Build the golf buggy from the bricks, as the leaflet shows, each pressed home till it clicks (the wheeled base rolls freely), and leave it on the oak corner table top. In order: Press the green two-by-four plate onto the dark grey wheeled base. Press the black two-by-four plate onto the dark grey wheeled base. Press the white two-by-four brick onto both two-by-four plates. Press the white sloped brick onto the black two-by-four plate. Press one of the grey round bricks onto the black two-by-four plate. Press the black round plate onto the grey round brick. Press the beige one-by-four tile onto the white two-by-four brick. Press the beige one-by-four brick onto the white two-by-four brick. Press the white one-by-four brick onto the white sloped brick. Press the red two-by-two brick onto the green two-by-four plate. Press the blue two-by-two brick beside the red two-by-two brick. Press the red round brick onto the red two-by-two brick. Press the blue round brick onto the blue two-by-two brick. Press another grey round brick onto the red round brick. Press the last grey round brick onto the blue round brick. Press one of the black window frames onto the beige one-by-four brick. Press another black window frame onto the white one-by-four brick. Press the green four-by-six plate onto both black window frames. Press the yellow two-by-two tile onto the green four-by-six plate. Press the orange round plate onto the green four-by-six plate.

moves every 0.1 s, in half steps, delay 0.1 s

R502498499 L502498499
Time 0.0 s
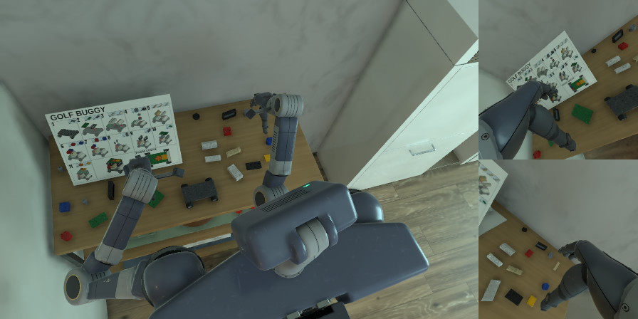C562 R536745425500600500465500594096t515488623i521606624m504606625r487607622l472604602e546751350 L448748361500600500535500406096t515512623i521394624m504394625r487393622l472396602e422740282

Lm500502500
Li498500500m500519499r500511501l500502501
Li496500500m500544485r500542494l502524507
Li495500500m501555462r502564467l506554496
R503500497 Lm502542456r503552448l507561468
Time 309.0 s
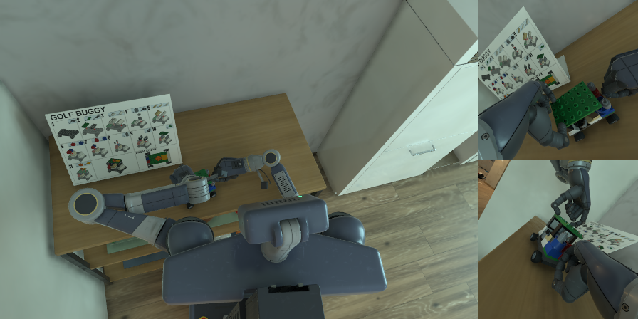C562 R502809391448585491417447485000t517540606i519551607m507544567r490542560l478540555e589812346 L477787375501600499550499414030t515485608i516423608m506456568r491460561l479460555e414733332

L499522498497500499500m500500497r500499497l500499498
L499526498
L499528496m500500497l500499498
Lm500499498r499499498
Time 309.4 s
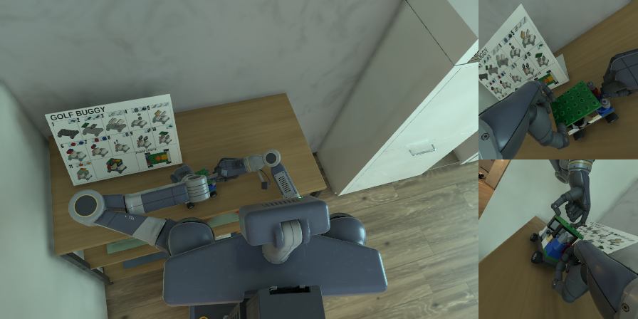C562 R503809391448585491417447485000t517540606i519551607m507544567r490542560l478540555e589811346 L477787375501600498550498414030t515484607i516422607m506456565r491459558l479459552e414734332

L497526497501500502500
L497526497504500505500
L497522497504500505500
L497516497
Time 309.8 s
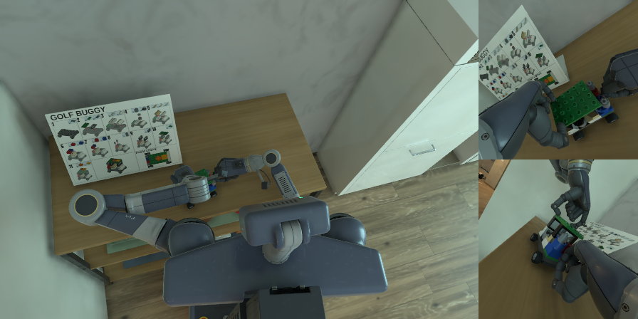C562 R503809391448585491417447485000t517540606i519551607m507544567r490542560l478540555e589812346 L477787375500600500550500414030t515484607i516422607m506455563r490458556l478459551e414734332

L497510499
L497506499
L499502498
L499502498500500500500
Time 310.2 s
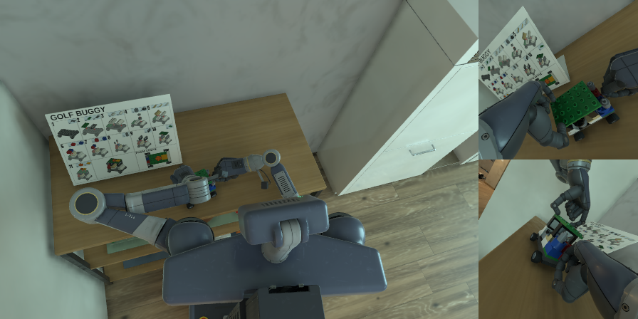C562 R502809391448585491417447485000t517540606i519551607m507544567r490542560l478540555e589812346 L477787375500600500550500414030t515485607i516423608m506455563r490458556l478459551e415734333

L499502498
hold
hold
hold
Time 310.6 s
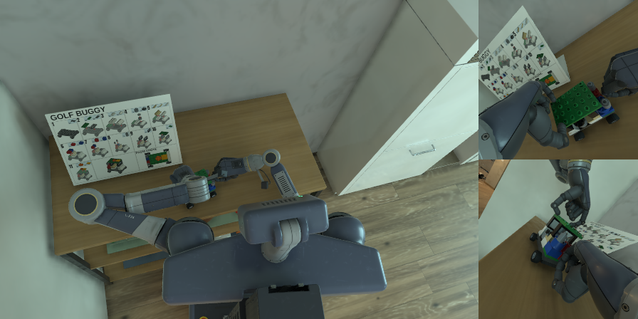C562 R502809391448585491417447485000t517540606i519551607m507544567r490542560l478540555e589812346 L476787375500600499550499414030t515485608i516423608m506455563r490458556l478459551e414734332

hold
R504474499 L501500497t500497500i500503499r500499500
R507446502 L501498497t500499500i500501500r500500499
R519422505500508500500 Lt500502502i500499500r500501500
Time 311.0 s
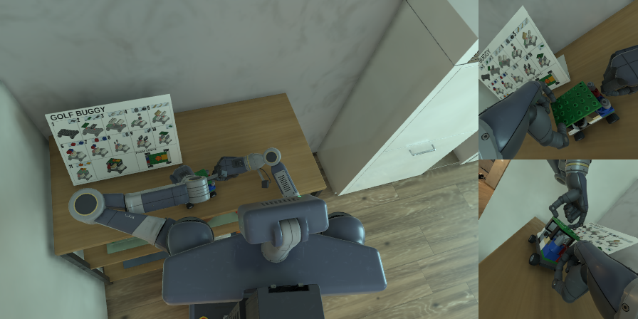C562 R503805391448585491417447485000t517540606i519551607m507544567r490542560l478540555e589811346 L476787375500600499550499414030t515485608i516423608m506455563r490458556l478459551e414734332

R533406508500518500500 L502496499t500503504i500497501r500501500
R553402514502528499500 L502500499
R568408519502536499500 Lt499502503r500499500
R580418524500544500500 L503494497t499502503
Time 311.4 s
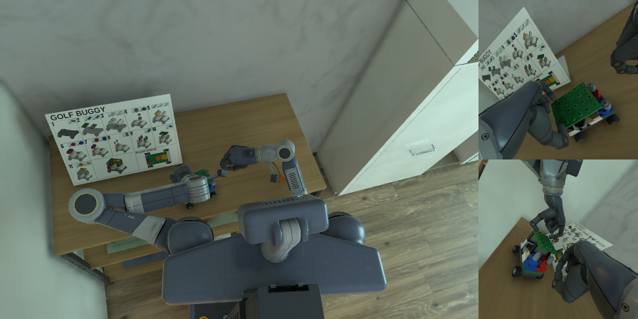C562 R514782395447585503415447502000t517540606i519551607m507544567r490542560l478540555e591808352 L476786375500600500550500414032t514485610i516420609m506455563r490459556l478459551e414733332

R588428526499546498500 L504480499t499503503
R595438527499548498500 L518474508503502501500t500502501i499498503m500500501r500500501l500500501
R600446529502550499500 L540474521501504502500t501500498m500501505r500502503l500500503
R603456532501550497500 L569480537500508500500m500502507r500501506l500501503
